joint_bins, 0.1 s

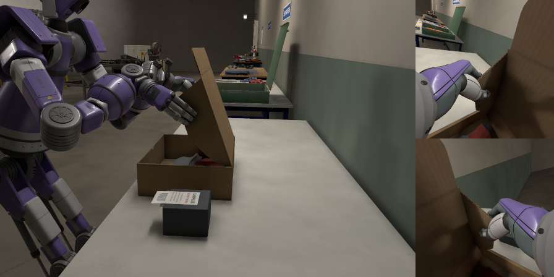R joints 64 36 -54 126 -10 -109 133, 544 -175 1057, 79 16 -59, 27 -96 11, 0, tips 16 39 124, 21 56 126, 5 51 126, -13 52 121. L joints 44 13 -29 126 -31 -98 105, 545 164 1057, 79 -17 -59, -28 -96 -10, 0, tips 17 -41 124, 21 -58 127, 4 -52 124, -12 -49 121. Torso joints 467. Base. Camera 685 -1187 1251, -9 96 -25, 100 9 1

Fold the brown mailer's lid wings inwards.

126 129 127 129 124 129 130 0 128 128 128 128 128 128 128 128 128 128 128 128 125 129 127 129 126 130 130 1 128 128 128 128 128 128 128 128 128 128 128 128 128 128 128 128
